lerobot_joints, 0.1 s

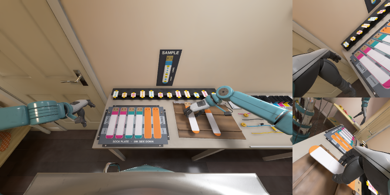R joints 51 57 -69 82 108 -61 -80, 425 -290 72, 0 0 -100, 3 100 0, 40, tips 15 18 125, 21 73 126, 4 73 125. L joints 96 79 -122 135 31 -55 77, 379 311 162, 0 0 -100, -100 0 0, 96, tips 15 12 123, 21 -106 124, 4 -106 125. Torso joints 425. Base. Head 0 50. Camera 111 0 627, 64 0 -77, 0 -100 0
{"right_j1.pos": 51.5, "right_j2.pos": 56.7, "right_j3.pos": -68.7, "right_j4.pos": 82.0, "right_j5.pos": 108.4, "right_j6.pos": -61.1, "right_j7.pos": -80.0, "right_grip.pos": 41, "right_thumb_x.pos": 15.4, "right_thumb_y.pos": 18.1, "right_thumb_z.pos": 124.6, "right_index_x.pos": 21.4, "right_index_y.pos": 72.5, "right_index_z.pos": 125.6, "right_middle_x.pos": 4.2, "right_middle_y.pos": 73.2, "right_middle_z.pos": 125.3, "left_j1.pos": 96.2, "left_j2.pos": 79.5, "left_j3.pos": -121.9, "left_j4.pos": 134.6, "left_j5.pos": 30.5, "left_j6.pos": -55.1, "left_j7.pos": 77.5, "left_grip.pos": 100, "left_thumb_x.pos": 15.2, "left_thumb_y.pos": 12.0, "left_thumb_z.pos": 123.1, "left_index_x.pos": 21.2, "left_index_y.pos": -105.7, "left_index_z.pos": 124.2, "left_middle_x.pos": 4.1, "left_middle_y.pos": -106.2, "left_middle_z.pos": 125.3, "t1.pos": 424.7, "forward.pos": 0.0, "left.pos": 0.0, "turn_left.pos": 0.0, "pan.pos": 0.1, "tilt.pos": 50.0}

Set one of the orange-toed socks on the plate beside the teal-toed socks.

{"right_j1.pos": 53.5, "right_j2.pos": 52.6, "right_j3.pos": -72.2, "right_j4.pos": 87.2, "right_j5.pos": 103.2, "right_j6.pos": -57.0, "right_j7.pos": -70.3, "right_grip.pos": 26, "right_thumb_x.pos": 16.2, "right_thumb_y.pos": 27.8, "right_thumb_z.pos": 123.4, "right_index_x.pos": 21.2, "right_index_y.pos": 65.9, "right_index_z.pos": 124.5, "right_middle_x.pos": 4.2, "right_middle_y.pos": 69.6, "right_middle_z.pos": 124.4, "left_j1.pos": 96.2, "left_j2.pos": 79.5, "left_j3.pos": -121.9, "left_j4.pos": 134.6, "left_j5.pos": 30.5, "left_j6.pos": -55.1, "left_j7.pos": 77.5, "left_grip.pos": 100, "left_thumb_x.pos": 15.2, "left_thumb_y.pos": 12.0, "left_thumb_z.pos": 123.1, "left_index_x.pos": 21.2, "left_index_y.pos": -105.7, "left_index_z.pos": 124.2, "left_middle_x.pos": 4.1, "left_middle_y.pos": -106.2, "left_middle_z.pos": 125.3, "t1.pos": 424.7, "forward.pos": 0.0, "left.pos": 0.0, "turn_left.pos": 0.0, "pan.pos": 0.0, "tilt.pos": 49.9}
